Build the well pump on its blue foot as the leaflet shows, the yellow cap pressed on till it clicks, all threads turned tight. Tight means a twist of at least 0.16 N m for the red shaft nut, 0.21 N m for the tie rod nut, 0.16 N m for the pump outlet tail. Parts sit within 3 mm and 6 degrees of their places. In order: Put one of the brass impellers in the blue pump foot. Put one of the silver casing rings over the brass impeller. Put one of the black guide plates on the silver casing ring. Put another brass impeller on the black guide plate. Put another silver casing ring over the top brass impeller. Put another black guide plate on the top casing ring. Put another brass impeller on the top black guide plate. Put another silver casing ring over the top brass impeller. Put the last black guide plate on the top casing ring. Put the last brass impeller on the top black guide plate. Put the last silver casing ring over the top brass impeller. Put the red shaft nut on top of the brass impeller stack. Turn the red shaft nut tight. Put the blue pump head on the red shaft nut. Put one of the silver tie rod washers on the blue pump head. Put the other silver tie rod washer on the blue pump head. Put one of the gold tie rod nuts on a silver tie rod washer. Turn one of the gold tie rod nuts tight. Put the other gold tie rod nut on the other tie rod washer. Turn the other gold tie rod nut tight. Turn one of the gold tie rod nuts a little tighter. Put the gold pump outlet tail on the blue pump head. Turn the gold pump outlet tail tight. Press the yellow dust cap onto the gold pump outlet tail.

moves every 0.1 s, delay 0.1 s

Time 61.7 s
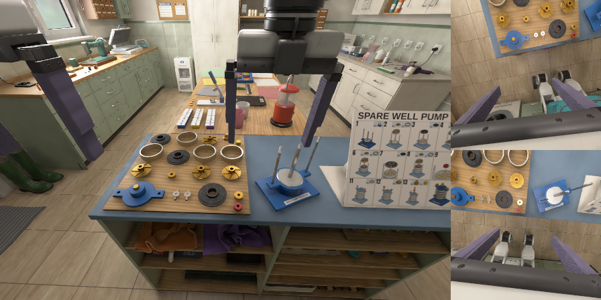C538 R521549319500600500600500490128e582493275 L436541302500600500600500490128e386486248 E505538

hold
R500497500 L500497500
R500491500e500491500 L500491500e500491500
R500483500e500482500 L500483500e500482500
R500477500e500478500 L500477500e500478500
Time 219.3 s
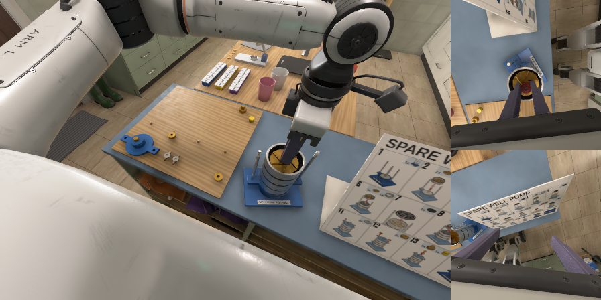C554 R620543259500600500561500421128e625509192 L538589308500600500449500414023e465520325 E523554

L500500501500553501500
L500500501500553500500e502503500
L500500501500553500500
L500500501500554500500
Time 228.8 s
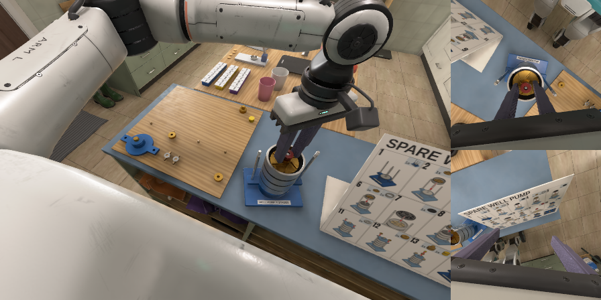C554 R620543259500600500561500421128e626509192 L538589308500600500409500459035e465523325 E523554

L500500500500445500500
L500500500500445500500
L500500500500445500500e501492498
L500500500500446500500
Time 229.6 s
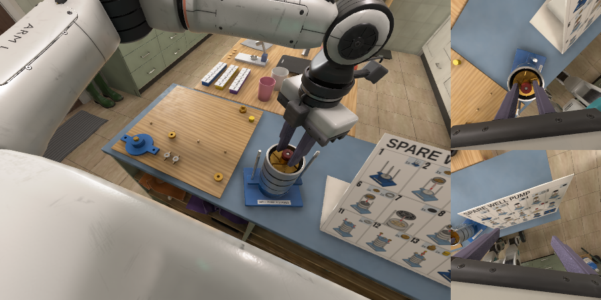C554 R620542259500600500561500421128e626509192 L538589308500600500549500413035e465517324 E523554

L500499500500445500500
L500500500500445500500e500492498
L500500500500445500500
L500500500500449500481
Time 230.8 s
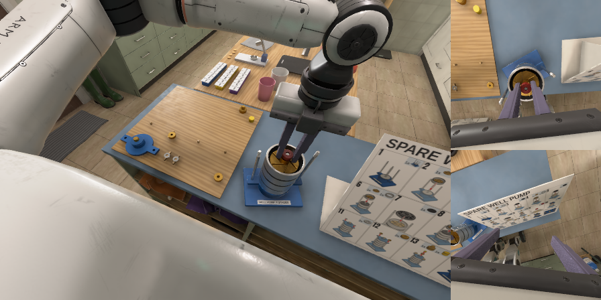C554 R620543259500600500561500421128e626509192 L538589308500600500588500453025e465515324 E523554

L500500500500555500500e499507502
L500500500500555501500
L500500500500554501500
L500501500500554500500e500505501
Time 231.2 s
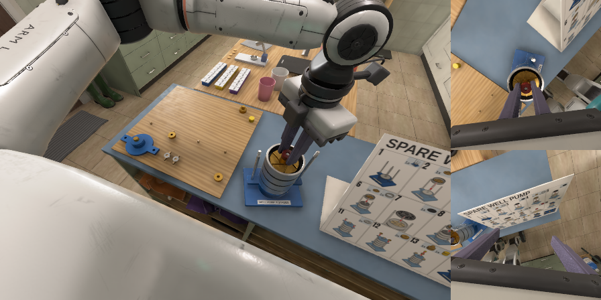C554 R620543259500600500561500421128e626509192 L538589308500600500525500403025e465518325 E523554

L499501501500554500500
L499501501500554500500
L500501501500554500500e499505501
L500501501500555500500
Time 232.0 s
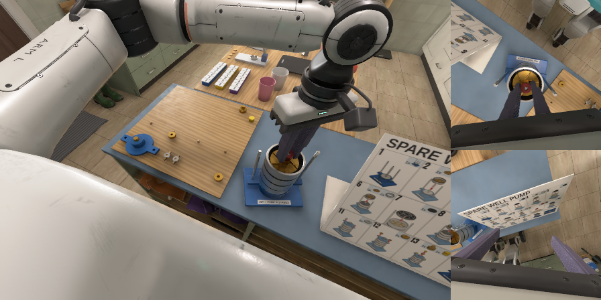C554 R620542259500600500561500421128e626509192 L538589308500600500402500482024e465523325 E523554

L500500500500555500500
L500501500500554500500e501502500
L500501500500544500500
L500500500500532500500
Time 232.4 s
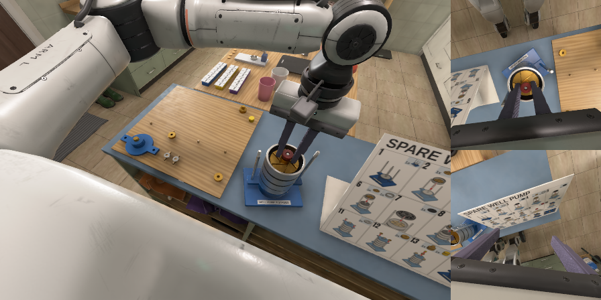C554 R620543259500600500561500421128e626509192 L538589308500600500419500558025e465525326 E523554

L500500500500523500490
L500500500500517500500
L499500500500510500500
hold
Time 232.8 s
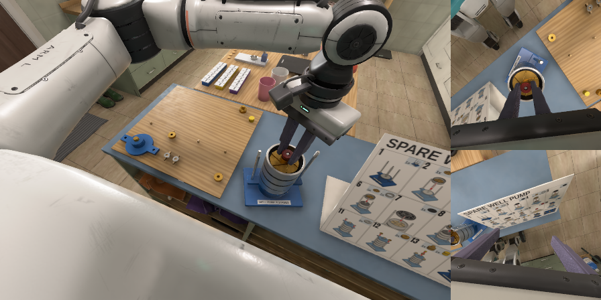C554 R620543259500600500561500421128e626509192 L538589308500600500445500584025e465526326 E523554

hold
hold
hold
L499500500500515501500
L499500500500527501500
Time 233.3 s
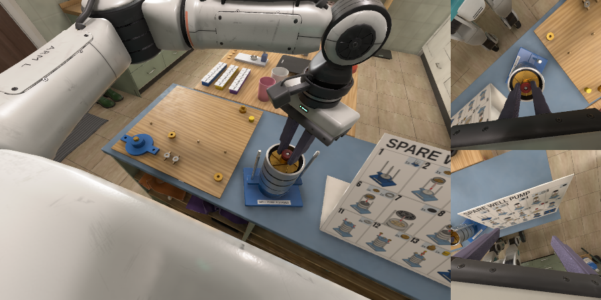C554 R620543259500600500561500421128e626509192 L538589308500600500450500587025e465526326 E523554

L500500501500520500500
L500500501500508500500
hold
hold
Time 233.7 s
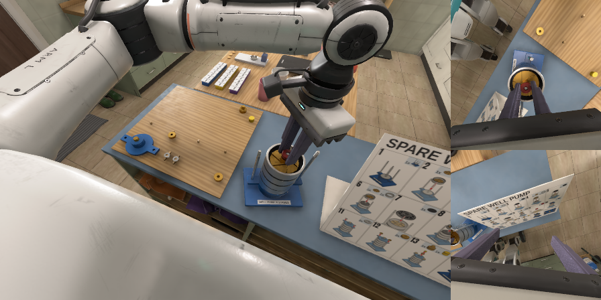C554 R620543259500600500561500421128e626509192 L538589308500600500472500596025e465527326 E523554

L500500500500514500500e499497500
L500500500500526500500
L500500501500520500500
hold
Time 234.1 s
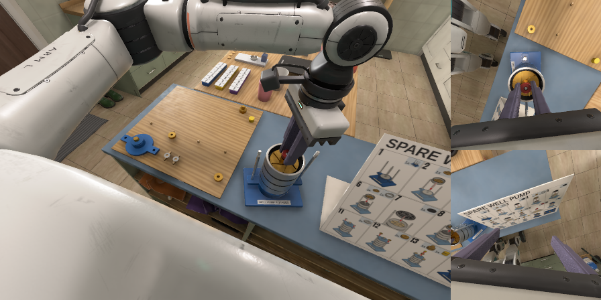C554 R620543259500600500561500421128e626509192 L538589308500600500495500600024e465527326 E523554

hold
hold
L500500501500508500500
L500500501500514500500
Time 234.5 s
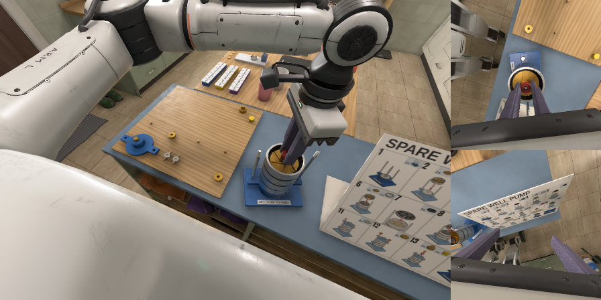C554 R620543259500600500561500421128e626509192 L538589308500600500498500600024e465527326 E523554

L500500501501511500500
L499500501501505500500
hold
hold
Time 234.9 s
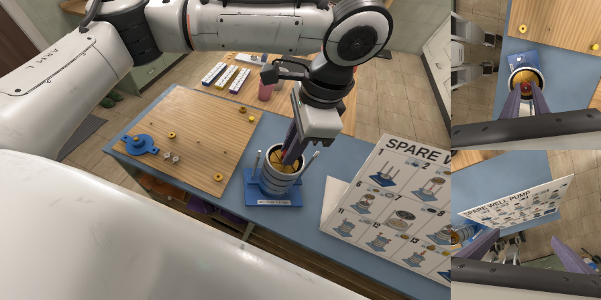C554 R620543259500600500561500421128e625509192 L538589308500600500510500599024e465527326 E523554

L499500501500501500516
hold
hold
L500500500
L501497499
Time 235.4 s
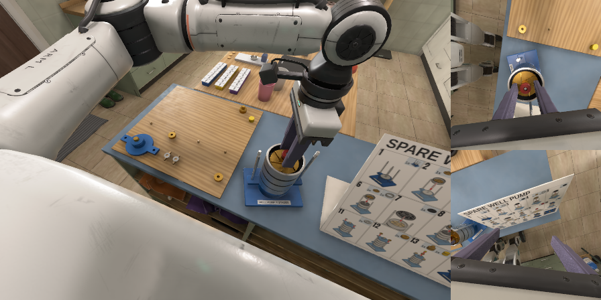C554 R620543259500600500561500421128e626509192 L538589308500600500511500599040e465527326 E523554

L501490499
L499482500
L497475501
L490477506500497500500
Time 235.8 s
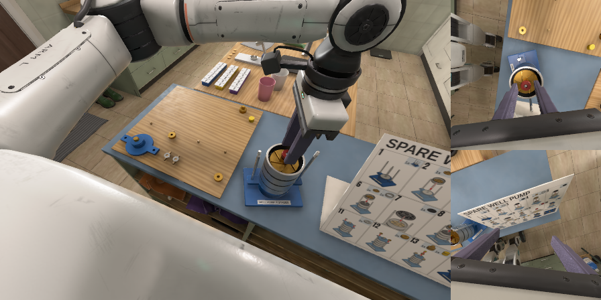C554 R620543259500600500561500421128e626509192 L538584308500600500511500599040e465525326 E523554

L477487512500492500500e475492505
L465497517500488500522e463497507
L456502521500484500500e453502507
L453505523499482500500e451504504
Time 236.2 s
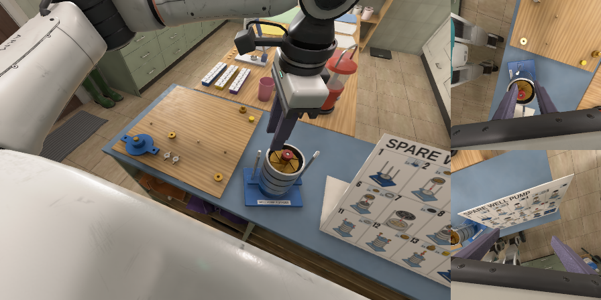C554 R620543259500600500561500421128e626509192 L526579314500600501497499600040e456522327 E523554

L452508524499481500500
L452512524500481501500
L453516523500481501500
L454519522500482501500
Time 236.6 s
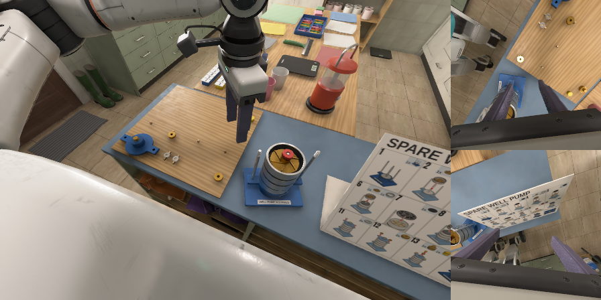C554 R620542259500600500561500421128e626509192 L505583325501600500469500595062e433525328 E523554

L455522523500482501500e457511489
L457524522500481501500e461508487
L458525522500481500500
L457525522500482500500
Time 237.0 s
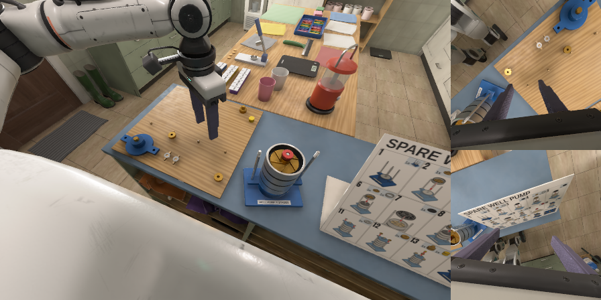C554 R620543259500600500561500421128e626509192 L486593335500600500443500582062e414530324 E523554

L456525522500482501500
L456524522501482501500
L456522522501482500500
L455521522500481500500
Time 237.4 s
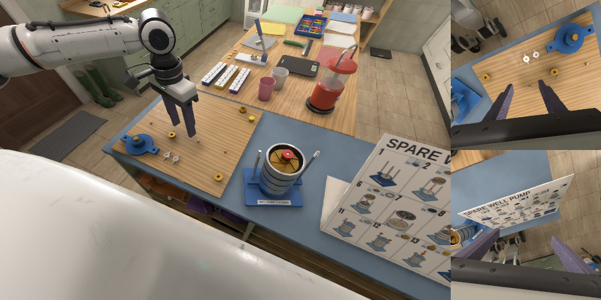C554 R620543259500600500561500421128e626509192 L467604345500600500423500563062e399535316 E523554

L455520523500481500500
L457519522500482500500
L459517520501484501500e487499488
L467513516501487501500
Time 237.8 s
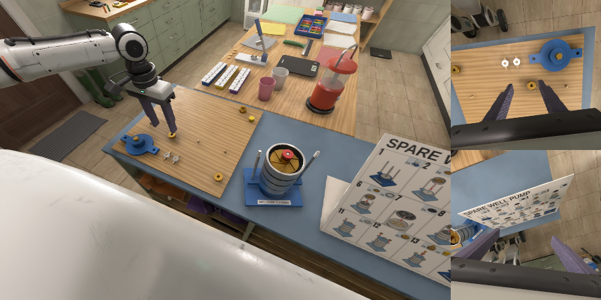C554 R620543259500600500561500421128e626509192 L447613355501600499408501539062e390537309 E523554

L478508512501491500500
L488505506500495500500
hold
hold
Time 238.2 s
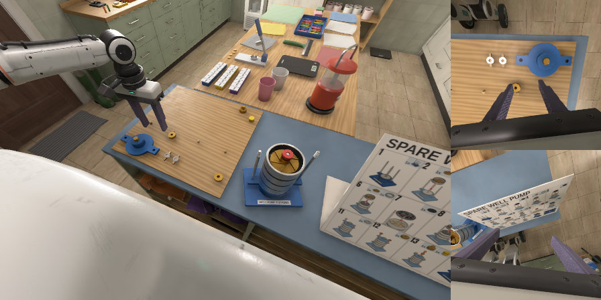C554 R620543259500600500561500421128e626509192 L439616359501600500404501528062e387537306 E523554

hold
hold
B500500501
B500500511
B500500528
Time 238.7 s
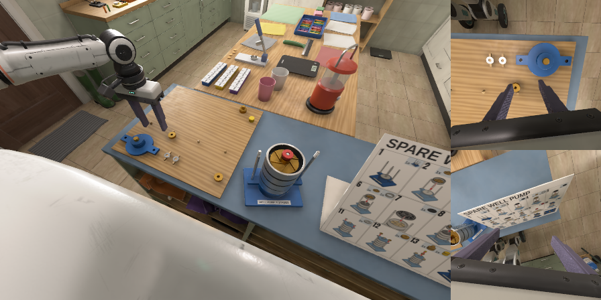C554 R620543259500600500561500421128e626509192 L439616359500600500404500528062e387537306 E523554

R499500501 L498500500 B500500541
B500500542
B500500531
B500500514
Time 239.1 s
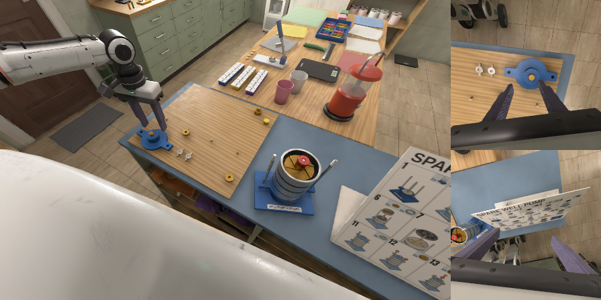C554 R620543259500600500561500421128e626509192 L439616359500600500404500528062e387537306 E523554

R501500499 L502500500
R501500499
hold
hold
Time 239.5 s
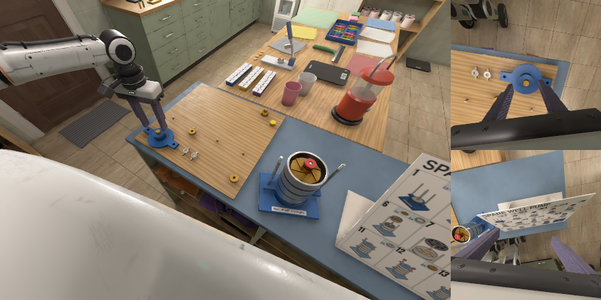C554 R620543259500600500561500421128e625509192 L439616360500600500404500528062e387537306 E523554

L500501500
L500504500
L500510501
L500517501
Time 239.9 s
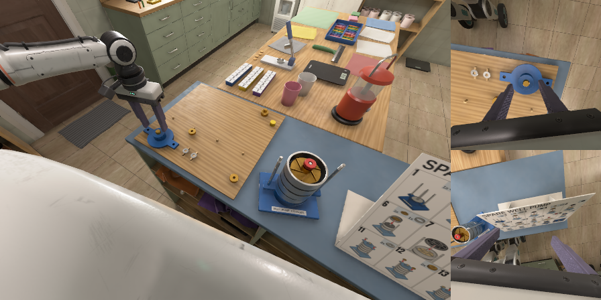C554 R620543259500600500561500421128e626509192 L439617360500600500404500528062e387537306 E523554

L500522500
L500521500
L500517500
L500512500
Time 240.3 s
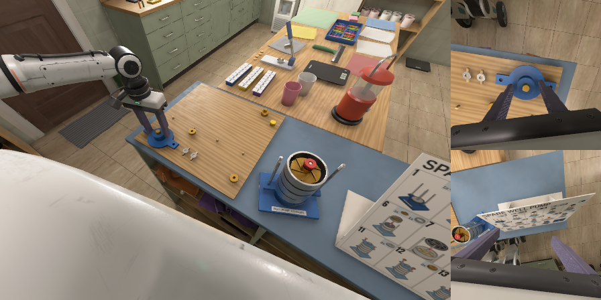C554 R620543259500600500561500421128e626509192 L439626360500600500404500528062e388540307 E523554

L500508500
L500504500
hold
hold
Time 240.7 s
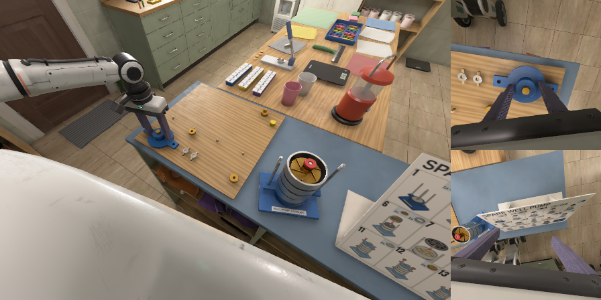C554 R620543259500600500561500421128e626509192 L439629360500600500404500528062e389541308 E523554

L500499500500500500474
hold
L500500500
hold
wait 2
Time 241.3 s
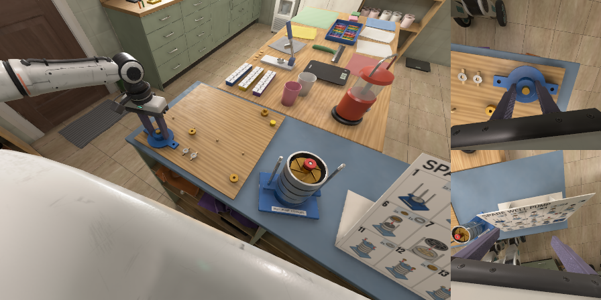C554 R620543259500600500561500421128e626509192 L439629360500600500404500528045e389541308 E523554

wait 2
L500494500
L500486500
L502471501
L505461498
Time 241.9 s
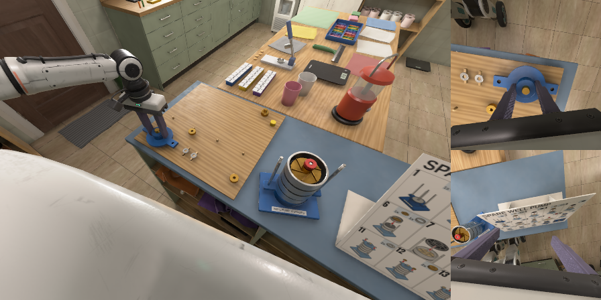C555 R620543259500600500561500421128e626509192 L439626359500600500404500528045e389540307 E523554

L515460492500498500500
L527467486500495500500
L537473481500493500500e509492510
L541477478500492500500
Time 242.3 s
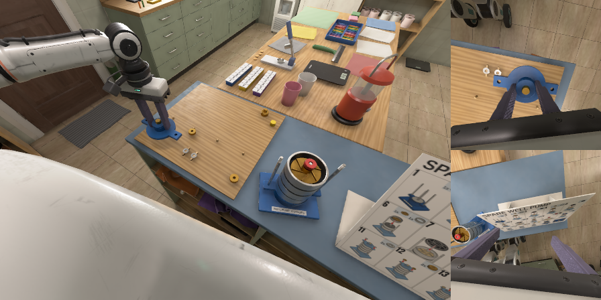C554 R620543259500600500561500421128e626509192 L447611355500600500403500523045e388537307 E523554

L542477477500492500500
L543476477500492500500
L542475477500491499500
L541474477500491499500
